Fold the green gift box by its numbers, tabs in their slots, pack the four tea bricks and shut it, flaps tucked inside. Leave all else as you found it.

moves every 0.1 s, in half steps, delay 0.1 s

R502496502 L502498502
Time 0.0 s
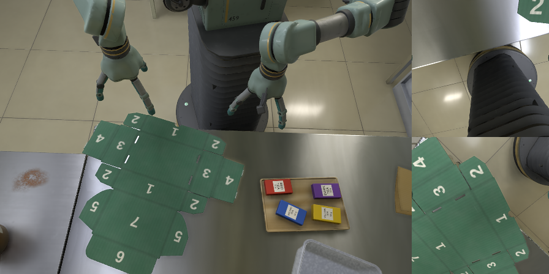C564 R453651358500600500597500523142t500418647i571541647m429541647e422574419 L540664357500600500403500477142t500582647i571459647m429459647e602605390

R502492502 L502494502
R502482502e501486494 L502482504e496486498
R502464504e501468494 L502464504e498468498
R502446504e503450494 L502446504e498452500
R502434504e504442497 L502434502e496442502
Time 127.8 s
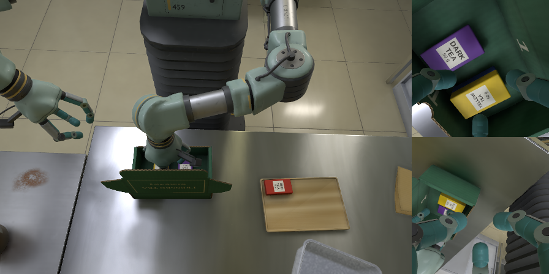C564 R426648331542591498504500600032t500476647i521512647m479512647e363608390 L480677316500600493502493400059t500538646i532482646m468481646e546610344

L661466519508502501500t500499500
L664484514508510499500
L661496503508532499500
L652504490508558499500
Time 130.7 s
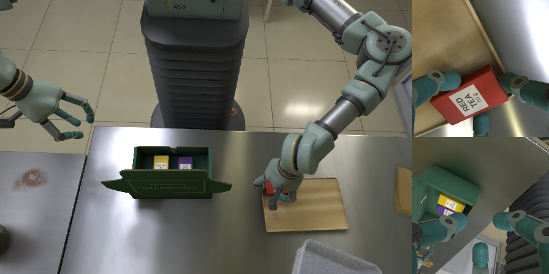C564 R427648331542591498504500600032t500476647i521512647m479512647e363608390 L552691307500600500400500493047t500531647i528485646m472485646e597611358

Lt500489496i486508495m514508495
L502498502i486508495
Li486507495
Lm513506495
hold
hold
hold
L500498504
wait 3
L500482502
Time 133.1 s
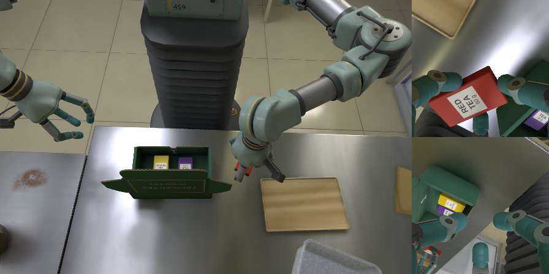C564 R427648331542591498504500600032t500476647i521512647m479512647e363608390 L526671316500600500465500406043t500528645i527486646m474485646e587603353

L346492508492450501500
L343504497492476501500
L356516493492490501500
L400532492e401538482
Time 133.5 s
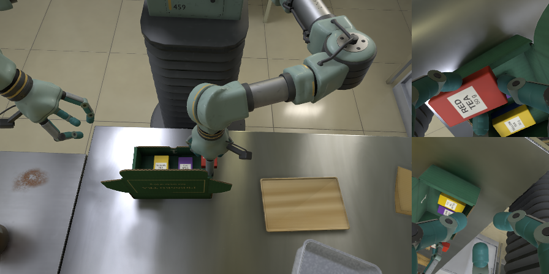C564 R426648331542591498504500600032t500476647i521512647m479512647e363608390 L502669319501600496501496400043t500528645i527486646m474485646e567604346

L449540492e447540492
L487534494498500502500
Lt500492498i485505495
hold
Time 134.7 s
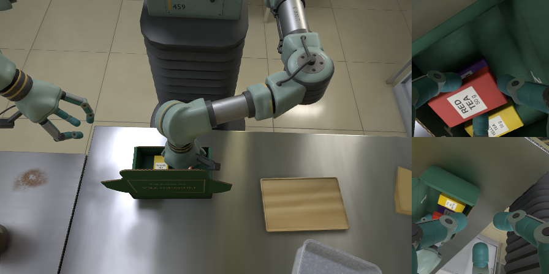C564 R426648331542591498504500600032t500476647i521512647m479512647e363608390 L488683315500600494502494400043t500528646i526485646m474485646e554614344

L502518500
hold
hold
hold
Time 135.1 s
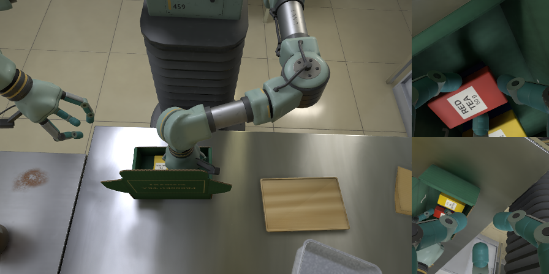C564 R426648331542591498504500600032t500476647i521512647m479512647e363608390 L488687315500600493502493400043t500528646i526485646m474485646e553617344

R512490483500498498500 L502500504t500494498i489504497m511503497
R525484461501496494500 Lt500498499i496501499m504501499
R543472427501492490500 Lt500501500i501500500m499500500
R554468400499490488500 L503498504t500502500i502499500m498499500
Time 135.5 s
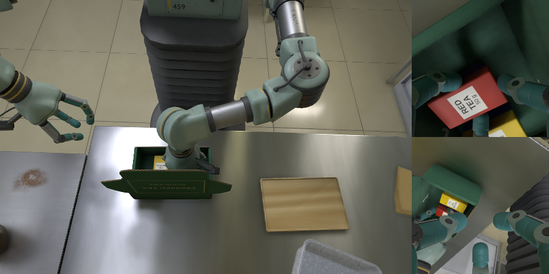C564 R428648328543590499503500600032t500476647i521512647m479512647e365607387 L488687315500600493502493400044t500528646i527485646m473485646e553617344

R559472378499492490500 L504488502t500503500i502498500m498498500
R555482374499494492500 L503476504t500504500i503497500m497498500
R543492390 L501446506t500506500i504497500m496497500
R530498417 L505418509500500502500t500497501i497502501m503501501
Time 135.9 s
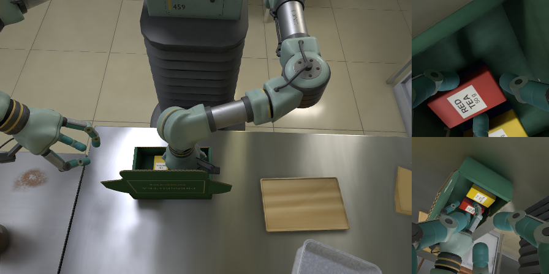C564 R435644312549587501498499600032t500476647i521512647m479512647e378605372 L488687315500600494502494400049t500531646i529484646m471484646e554617344

R516500454 L521390509499500508500i490505501m509505501
R506498481 L545382511502500518500t500493500i490506500m510505500
L571388509503500529500t500494500i495503500m505502500
R504496502 L592404505504502537500t500496499i496502499m504502499
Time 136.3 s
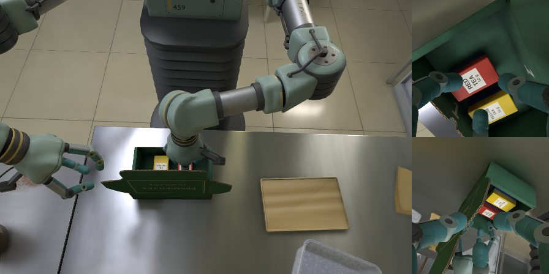C564 R440644298550587502497500600032t500476647i521512647m479512647e389604364 L491671316496600493503493400040t500529647i524486647m476486647e559608345

L605416501505502541500t500489496i488507495m512507495
L609420499505502545500t500496499i496503499m504502499
L609420497505502545500t500502501i502499501m498499501
L604422490505502545500t500505502
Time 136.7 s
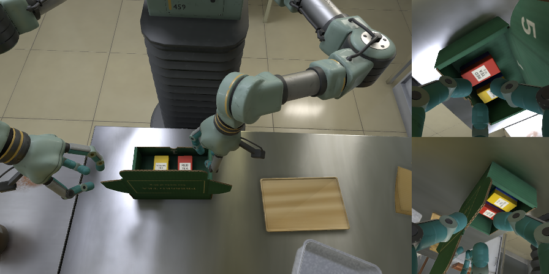C564 R440643298550587501497500600032t500476647i521512647m479512647e389604364 L506656316474596496503497400021t500519645i515491644m484491644e584606351

L579436461504502537500
L551456428503500529500
L520478414502500516500
L499492423
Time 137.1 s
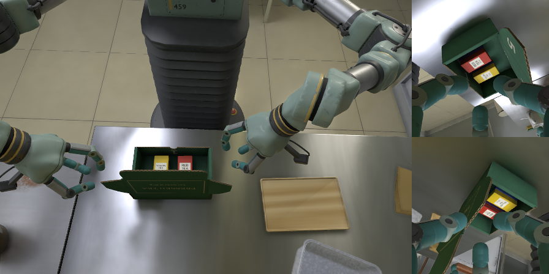C564 R441643298550587501497500600032t500476647i521512647m479512647e389604364 L520645310453588498503499400031t500524646i520489646m479488646e598608359

L494498453
hold
hold
hold
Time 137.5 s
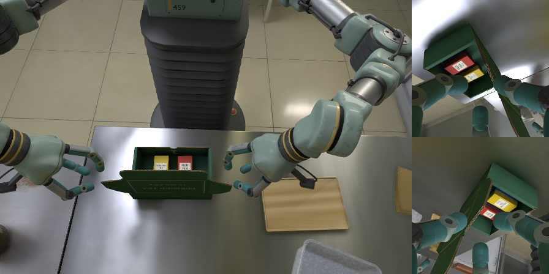C564 R440644298550587501497500600032t500476647i521512647m479512647e389604364 L520644300450586499502500400032t500524646i520488646m479488646e593608355

hold
hold
R510512503500502500500 L493512495500512500500
R517526508 L483524490500522500500
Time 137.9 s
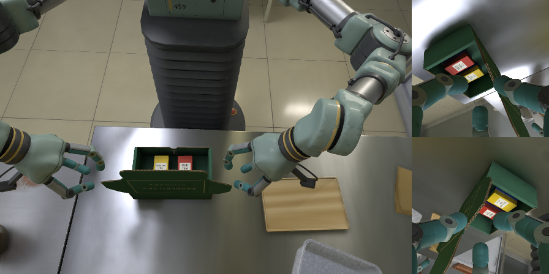C564 R440643298550587501497500600032t500476647i521512647m479512647e389604364 L520644300450587499503500400032t500524646i520488646m479488646e593608355

R527542509 L475540491500524500500
R529548508500502498500 L470546494500518500500
R530550506 L472548501
R528542505t500504500i496498500m504498500 L475544503t500496500i497502500m503502500
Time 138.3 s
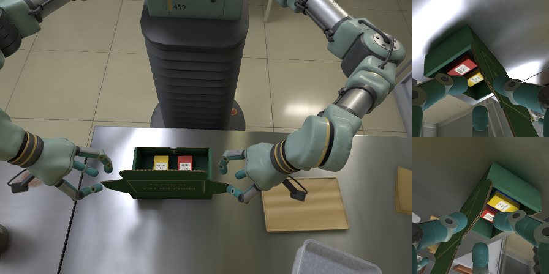C564 R444649299550587501499500600032t500476647i521512647m479512647e388608364 L517649298450587505491500400032t500524646i520488646m479488646e587610352

R520526504500500500500t500505500i495497500m504497500 L483528504t500495500i496502500
R512512501t500505500i495497500m504497500 L492512503t500495500i496502500m504502500
Rt500505500i495497500m504497500 L498502502t500495500i496502500m504502500
R500498500t500505500i495497500m505498500 L500498500t500495500i496502500m504502500
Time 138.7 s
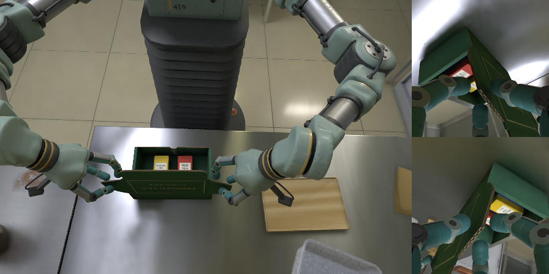C564 R447655299550586501499500600023t500480647i517509647m483510647e389611363 L513655298450587506489500401024t500520646i517490646m482490646e585613351

R500496500t500505500i495497500m505498500 Lt500495500i496502500m504502500
R502496502498500500500t500505500i494497500m505497500 L502498502498500500500t500495500i496503500m504502500
R502498514490498501500t500505500i494497499m505497500 L503498512492496499500t500495500i496503500m504502500
R500502530478496501500t500505500i494497499m505497500 L503500529482492500500t500495500i496503500m504503500
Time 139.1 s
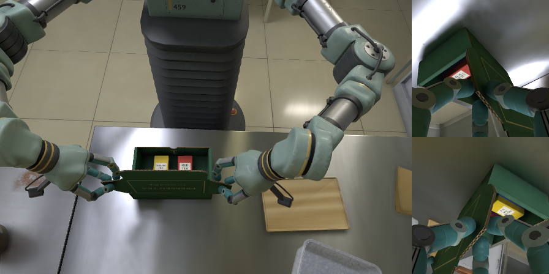C564 R447655298550586501499500600011t500486647i511506647m488507647e389611363 L513656298450587505489500401013t500513647i513493647m487492646e585613351

R498508552460492501500t500501500i495497500m505497500 L500504550468490500500t500495500i495502500m504503500
R498514568445490501500i495497500m505497500 L500510566454490500500t500501500i495503500m504503500
R499524578436488500500t500506497i495496496m506496496 L499520578442498499500t500498499i498502499m501501499
R500534581433488502500t500518490i482489485m519489485 L498530580434506498500t500488493i488509491m512507492
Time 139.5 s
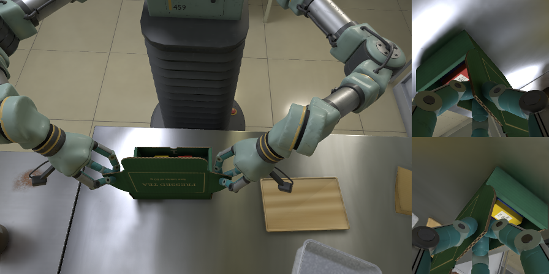C564 R447657304549586486495519598003t500487648i506504648m492504648e379615371 L514657304451586489494485401005t500511647i508494647m490494647e595616356

R501546575433492502500t500528483i471483473m529484473 L499542578432508498500t500477486i476515480m524514481
R502550565440498499500t500530480i469481469m532483469 L498548570436504500500t500470479i469520469m531518471
R504528537471514490500 L496530546461488507500i471519471m529517473
R503500504508532481500 L496506518494472517500t500473481
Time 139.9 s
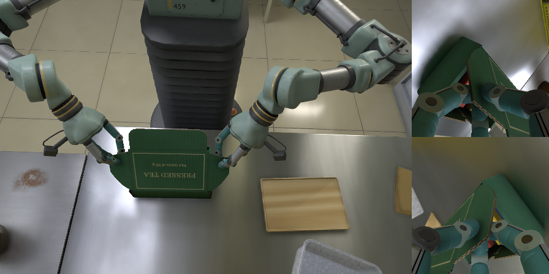C564 R447663315550575456490555583000t500491646i504504646m494503646e365624388 L513663315451577458492448415000t500509646i504495645m494496644e607624366

R505472472544552473500 L496478483529452526500
R507462455562568469500 L497464461554436533500
R512462453562582467500t500527481 L493460455562420534500
R514470463556592470500e546476439 L491464461558410533500
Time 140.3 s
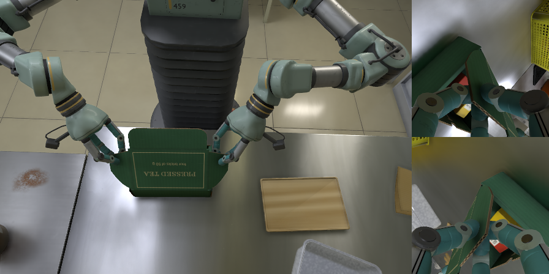C564 R447661314548575454518543589000t500491646i505503646m495504645e366625386 L513662315453574452518454413000t500508645i504495645m494496644e606628366

R519476478545602475500e545482445 L485472474549400528500
R524480489537608480500e549480443 L478476485537394525500
R531484496526612483500 L472482495528388517500
R534488498520612486500m529480471 L466486498520386515500e396448441
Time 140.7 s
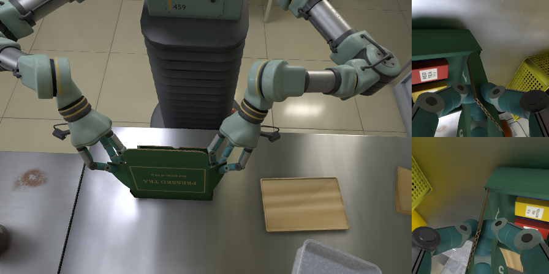C564 R450657308535582454569511571000t500491646i506502646m497505645e373621377 L511657309466581453569488428000t500508646i505496645m495496644e596625358

R540490499513614492500 L460488499515384510500e384418440
R542492499509614493500e603454418 L458490497509384507500e371402448
R540492499504602497500e601438430 L462490497503396504500e380414461
R532494500500580498500t500523485i473485476m524483478 L472492501500416502500t500478486i476516479m524515480e396446473
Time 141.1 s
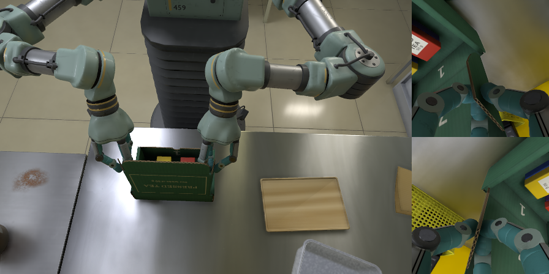C564 R455656307508586449599500515000t500490646i506502646m497505645e386617365 L506656308493586449599499486000t500508646i505496645m495496644e579614349

R512496503500538502500t500509495i489493493m510493493 L489494505500460502500t500491495i490507493m510506493e455478491
R493494507500496502500t500499500i501500500m500501500 L509492507500504500500t500501500i501500500m499500500e512498503
R476494511500462502500t500498500i501501500m499502500 L525492511500540500500t500501500i501499500m498499500e561512515
R470490515500446502500t500498500i502502500m497502500 L533488514498556498500t500502499i502498500m497499500e582516522
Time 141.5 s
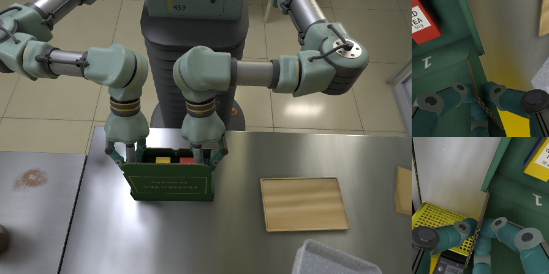C564 R457656307493586449599499485001t500488647i507502646m496505645e395611359 L503656308509586450598500518001t500510646i506495645m494495644e568607346

R471476527496454502500t500498499i502502499m497502499 L529476528496546500500t500502499i502498500m497498500e568510520
R477460538494474499500t500490499i510507500m488505501 L523460539494526501500t500510499i511494500m488494501e552490518
R481444542496500483500t500486498i512508500m482507501 L519444545496500516500t500514500i513494501m483492502e544488517
R483440540502520466500t500486499i510507501m481506502 L519442541502480534500t500513499i511495501e550506520
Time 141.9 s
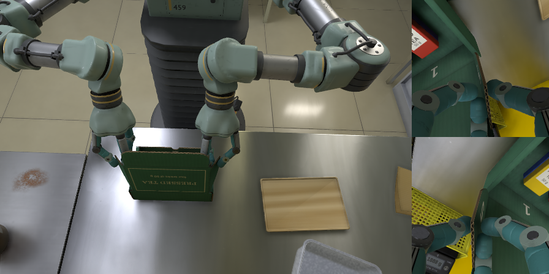C564 R453653311505585447600500510012t500482647i511505646m492509645e384612366 L508653311496585447600500492012t500517646i510492645m489492645e580608349

R481448522515534439500t500496500m491503501 L521448523513466560500t500505500m494497501e565550526
R479458504526542419500t500502501m499500501 L524458503524456582500t500499500i503499500m500500501
R477470487536546406500m502499500 L526470487535454595500
R476476481544546403500i501501500 L526478481540452600500i501500500m501501500
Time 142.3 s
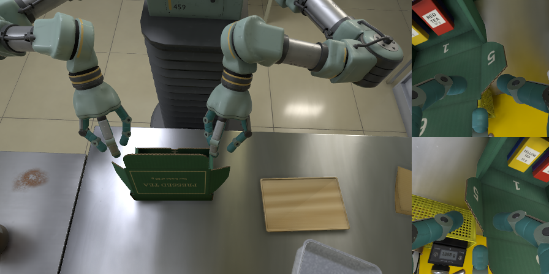C564 R450644315522584450596472494036t500472646i521512647m476514647e377615373 L510644316479584450596528508036t500527646i521488646m477487646e590612353

R478478479550544403500t500501500 L525480479547456598500
R480478480556540404500 L522480481553460597500
R485482478562532405500 L519480478559468598500
R491486475566524405500 L513484473563476596500
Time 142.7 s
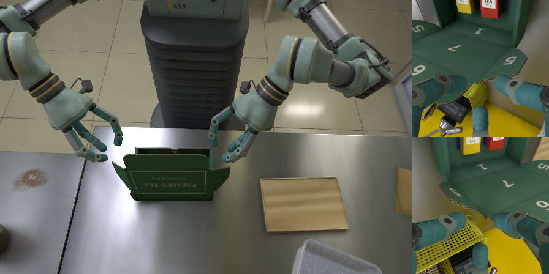C564 R448641312552576461567435463035t500474647i521513647m478513647e372629380 L513641313449576460566564539034t500526646i521488646m478487647e599634361

R502490470568512405500 L504490468563488596500
R510494467566502407500 L494496465561496596500
R514498469554496418500 L490500469552502583500
R513500477542494435500 L491500477542504568500
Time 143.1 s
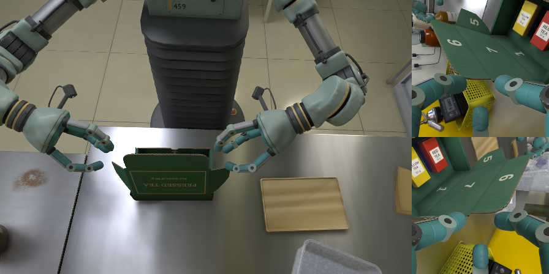C564 R447638307587545479517434427035t500475647i522513647m478513646e376642380 L513638308414546477516566573034t500526646i521488646m478488647e595654367

R510498487525496461500 L493498487525504541500
R504498497512498481500
hold
R502496504
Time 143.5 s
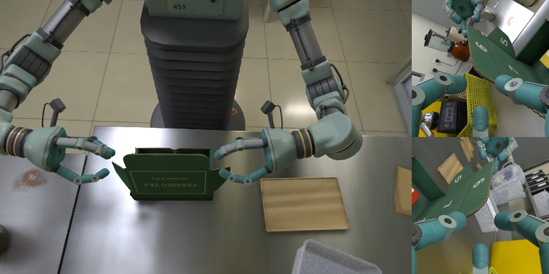C564 R449637304597522488501447416035t500475647i522513647m478513646e382649377 L511638305403522486500553585034t500526646i521488646m478488647e588663369

hold
R502498502500500500500
R502498502
R503498504t500499500i501500500m499500500 L498496502t500501500i501499500m499499500
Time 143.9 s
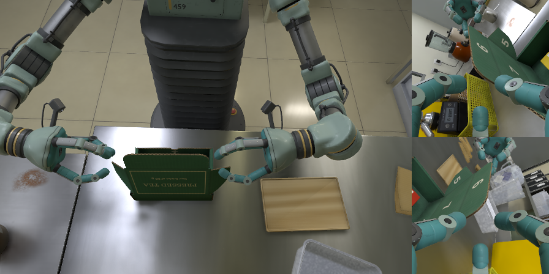C564 R449637304597521488501447415035t500475647i522513647m478513646e382649377 L511638305403521486499553585034t500526646i521488646m478488647e588663369

R519498506498500500500 L484498502498502500500
R539502509496502500500 L463502504496502502500
R560504507 L445504503
R570504504 L433504502
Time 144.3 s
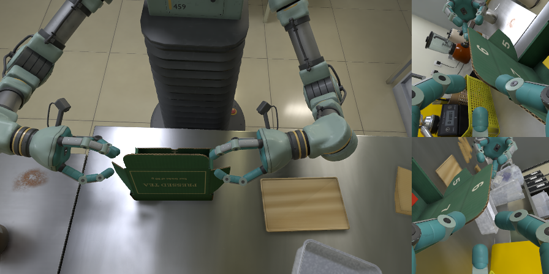C564 R452638305597520488501447415036t500474647i522513647m477513647e383650377 L509638305403521486500553585036t500526646i522487646m477487647e587664368

R572502503 L431504502
R566502504t500503500i497498500m503499500 L437502503t500498500i498502500m503502500
R546502505t500505500i495497500m504498500 L457500503t500496500i496502500m504503500
R526500505t500505500m504498500 Li496502500m504503500
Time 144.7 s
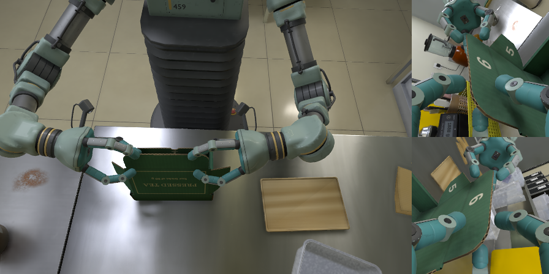C564 R464639305597520487500446416033t500475647i521512647m478512647e387653375 L497639305403520486499554584034t500525646i522488646m478488647e580665366

R509498505t500505500i495497500m504498500 L495498505t500496500i496502500m504502500
Rt500505500i495497500m504498500 Lt500496500i496502500m505502500
R501498506t500505500i495497500m504498500 L501498506t500496500i496502500m505502500
R499498506496500502500t500505500i495497500m504497500 L501498506498500500500t500496500i496502500m505503500
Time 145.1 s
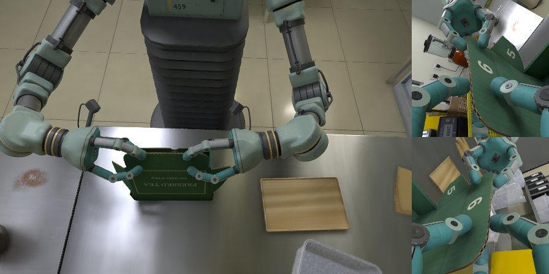C564 R466639305597520487500446416021t500482647i515509647m483510647e389654375 L495639305403520486499554584023t500520646i517490646m484490647e578666366

R499502508482500500500t500505500i495497500m504497500 L501500506482500500500t500496500i496503500m505503500
R499504508462500501500t500503500i494497499m504497500 L501506508462500499500t500496500i496503500m505503500
R502508504441500501500t500500499i494496499m505498500e508536517 L502508504442500499500t500496501i496503500m505503500
R502508498427502501500i494495499m505498500 L500510500428498497500t500501500i496503500m505503500
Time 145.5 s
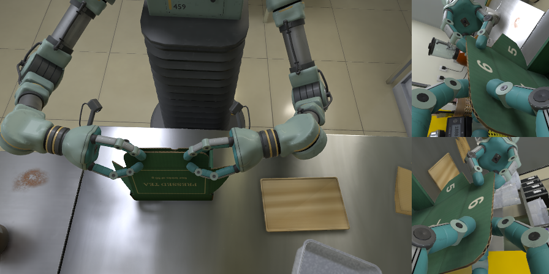C564 R466639306597519485500436423012t500485647i510508648m487507647e388655376 L495640306403518484500564577013t500516646i513492647m489494647e579667367

R503516492421504503500i495495499m505498500 L501514492422496495500i495504500m505503500
R501522488419508504500t500501500i496495499m505497500 L499524488420492494500i495506499m505503499
R501536490421514505500t500501500m505497500 L499536488420486492500i494506499
R501548492425520505500t500505498i493492495m506497496 L499548492424482493500i498505498m501501499
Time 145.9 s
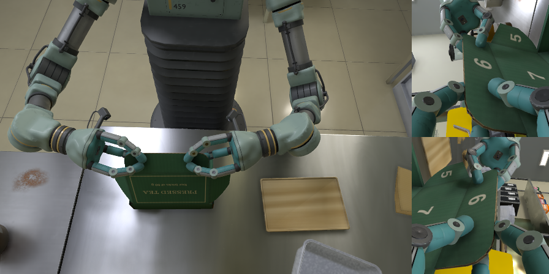C564 R466642304596511475500409459008t500483647i506508648m492504647e389662380 L495642304404511475500591542008t500518647i509492648m495497647e579672371

R503552494435520504500t500516492i480485485m518490486 L499550494434480494500t500489495i486511490m513507491
R501548494445518503500t500525485i469478471m528484474 L500548496446482498500t500478489i474518478m525514480
R501530508464510502500t500526483i467477466m531484471 L501530508464490500500t500473483i466522467m532517469e481540538
R501512526484502500500t500519488i472482475m525487478 L503512527484498500500t500481488i472517476m526514477e494524530
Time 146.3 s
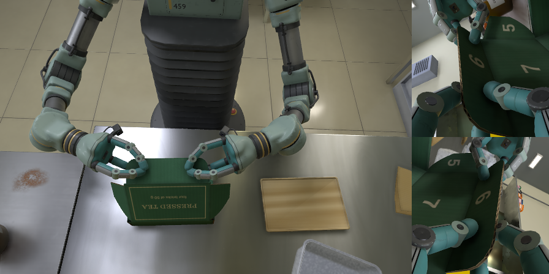C564 R466648303593503464500400491000t500488645i504505647m495501645e392673387 L495649303407503463500600509000t500513645i506495646m497499645e577681380

R499498542500496500500t500507496i488493492m510494493 L503498543500506500500t500494497i489507493m510507493
R500490554510490501500t500498500i501501500m499500500 L503488555510510499500t500503500i501499500m499500500
R495486558514488500500t500497500i502502500m498501500 L509486559514512500500t500504500i502498500m498499500
R487482555516488500500t500496501i502501500m497501500 L515484556516512500500t500505501i503498500m497499500
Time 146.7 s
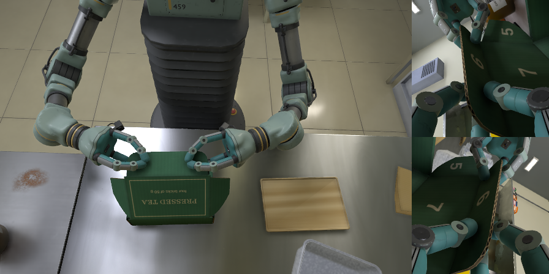C564 R466649309594501465500400496003t500488645i506506647m494503645e391675392 L495649309406501465500600504003t500513644i508494647m495497646e577684384

R463480542512492499500t500495500i503501499m497500499 L539482543514508502500t500505501i503498500m497500499
R436480531508494501500t500488501i514506499m487506500e461482520 L567480530508506499500t500512501i513494499m484493499
R407484519499494510500t500482501i523510498m478512500 L596482522499504492500t500516501i520491499m476488499
R390488513491492521500t500487501i523510498 L611486513490508479500t500512501i519492499
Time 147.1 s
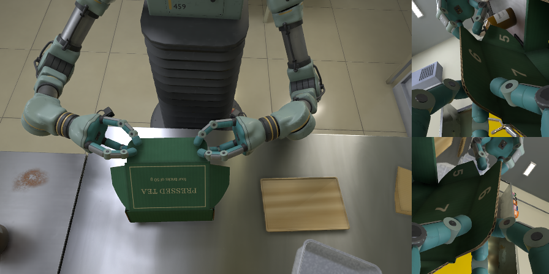C564 R461647316595503469500400490014t500481645i511509647m489506645e385673396 L500647316405503469500599510016t500520645i513490647m490494645e584683386

R400488490481482544500t500495501i518507498m491506501 L600490492481518455500t500504501i509496500m491494501
R424490465470470565500i504501500 L577490465472530434500i501500500m499499501
R445492441464458578500i496498501m501500501 L557492442465542421500
R456496432464450578500i494497502 L547496431465550421500
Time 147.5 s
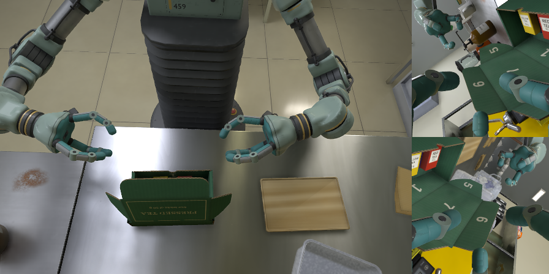C564 R445646315595521476521402500051t500469647i533519645m472515646e375660393 L516646315405521476522598500048t500531647i528484646m472484646e599670383

R477510427471452571500 L527510425472548430500
R503524424477460560500 L501528422479540441500i499500501
R524536430485476542500 L478538431485524458500
R535538446491492527500 L468540446491510473500
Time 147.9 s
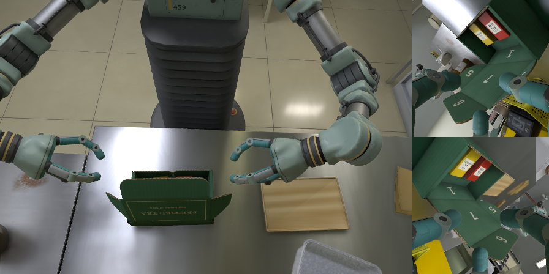C564 R440650301581558495557423529046t500469647i527516647m473515647e380636374 L521650301419559495557577472046t500530647i527484647m473485646e599644365

R528530469 L474528469495500487500
R518514488 L483514488
hold
hold
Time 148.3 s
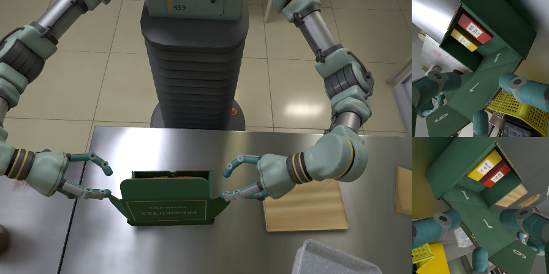C564 R444655295576565495563429532046t500469647i527516647m473515647e387633367 L517655295424565495563571469045t500530647i526484647m473485646e592640359

Lm500500501
R502498502
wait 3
L498500502
hold
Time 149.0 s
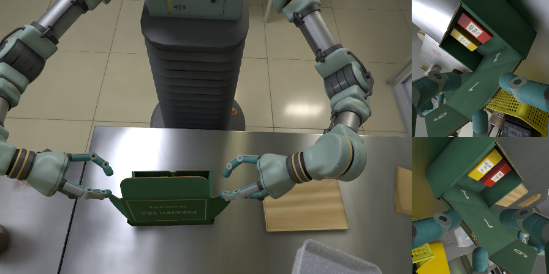C564 R444655295576565495563429532046t500469647i527516647m473515647e387633367 L517655295424565494563571469045t500530647i526484647m473485647e592640359

hold
hold
R487484508t500503500i497499500m502499500 L510490521498500498500t500502500i502499500m498499500
R472468515502502500500t500504499i495497499m504498499 L515486540497500494500t500508500i507496500m492495500
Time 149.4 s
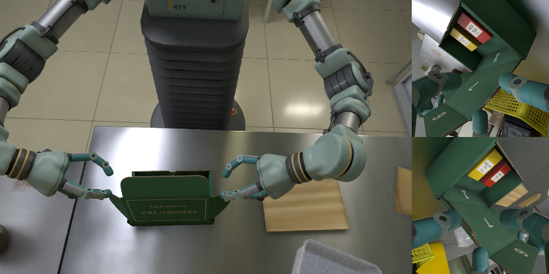C564 R444655295576565495563429532046t500469647i527516647m473515647e387633367 L517655295424565494563571469045t500531647i526484647m474485647e591640359

R463452524511512493500t500513495i483490493m516491493 L496494564487504476500
R468444532526524487500t500503499i496498499m504498499 L466510579479508457500m495497500e508488501
R481450538541536479500t500510497i488493495m512493495 L440526583472512444500m499500500
R495460538553542474500t500495502i507504503m494504503 L426534576471512438500
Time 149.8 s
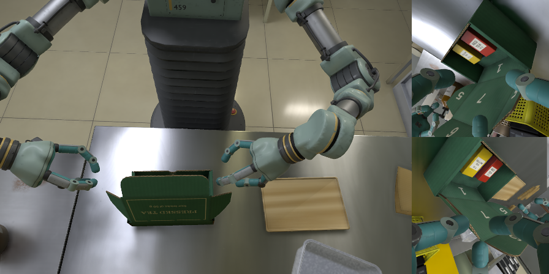C564 R439648299578562494562424520025t500478644i517510644m482510644e383631369 L516656305435575491572558462061t500538647i533481647m466480647e596639361

R508466537560546471500t500495502m494504503 L416534560475510441500
R514468536564544469500 L408532543481508441500
R518470536565544465500e493552525 L400528524486502446500
R522474537563542461500 L392526511490498448500
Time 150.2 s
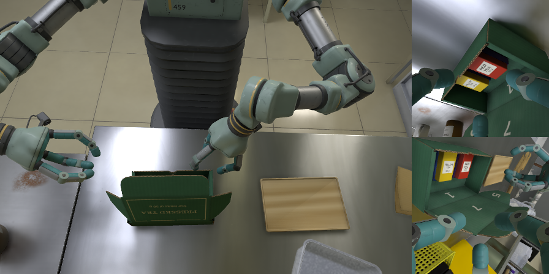C564 R440642304586551492548415478035t500474646i522513646m478513646e379636374 L502663315463591482584524451061t500538647i533481647m467481647e587633354

R528482538560540455500 L389524501492496453500
R534488534554538452500 L393524499493496455500
R537496529542532451500 L418530498496496465500
R538500523532526455500 L444540499497496475500
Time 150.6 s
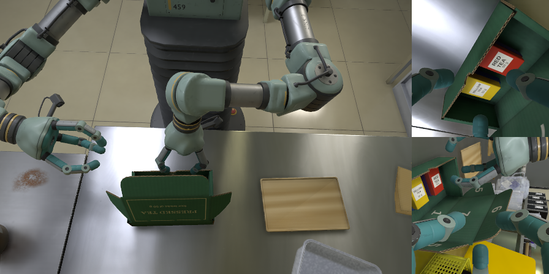C564 R444639310594532485517421442036t500474646i523513646m477513646e378648381 L484668315490597477588498453061t500538647i533481647m467481647e562622345

R528500515518516468500 L468554498498498486500e436506498
L476562499497498490500e450514500
L486564502
L491560507
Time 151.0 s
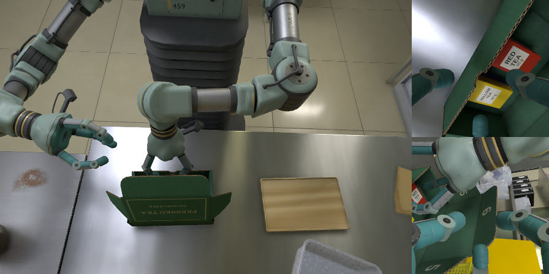C564 R448639312596517478498426433036t500474646i523513646m477513646e380659387 L478677314500597476588489454061t500538647i533481647m467481647e548621344

L498538516e492514501
L501518524
L504504531500502500500
L506500537
